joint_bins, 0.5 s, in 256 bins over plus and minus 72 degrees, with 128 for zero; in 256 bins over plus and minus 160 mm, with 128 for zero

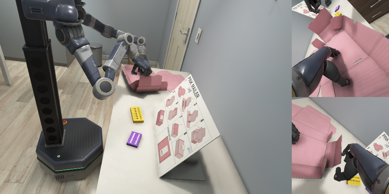R joints 46 51 -71 118 24 -106 57, 458 -184 135, -2 0 -100, 97 -26 -2, 28, tips 16 17 107, 16 76 107, 6 43 74, -10 40 66, -22 39 60. L joints 31 62 -81 65 95 -66 -65, 528 65 15, 2 -2 -100, -1 100 -2, 96, tips 16 9 122, 21 -106 124, 4 -107 125, -13 -107 122, -28 -104 102. Torso joints 553. Base. Camera 178 -1123 660, 28 78 -56, 96 -24 15

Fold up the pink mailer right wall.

119 125 122 125 129 141 118 74 128 128 128 128 129 129 128 128 128 128 128 128 128 128 128 128 128 128 128 128 128 128 255 128 128 128 128 128 128 128 128 128 128 128 128 128 128 128 128 128 128 128
